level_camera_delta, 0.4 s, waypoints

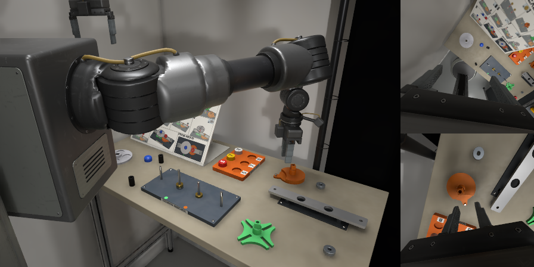R 280 492 856, -1 100 0, 1 0 -100, 35. L -339 115 972, 0 100 0, 99 0 -17, 110. Base. Camera 586, -1 42 91, 100 2 0

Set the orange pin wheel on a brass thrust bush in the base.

R533510512500504499500 L500500500 B500500501
